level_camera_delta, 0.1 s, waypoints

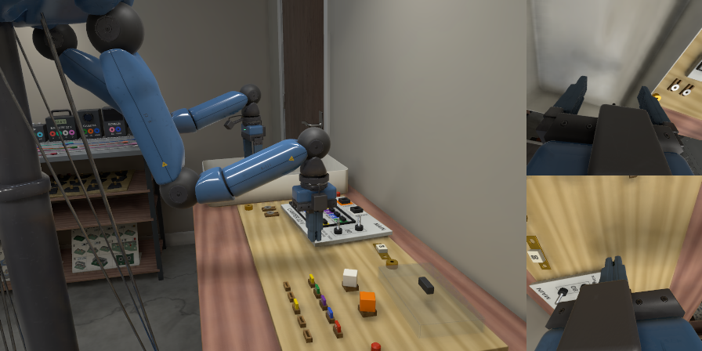R 106 430 940, 0 100 -1, -98 0 -22, 4. L -51 363 1454, 0 100 0, 36 0 -93, 94. Base. Camera 497, -1 28 96, 100 4 0

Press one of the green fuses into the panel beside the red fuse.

R510499552501506499496 L500500500499500499500 B500500500
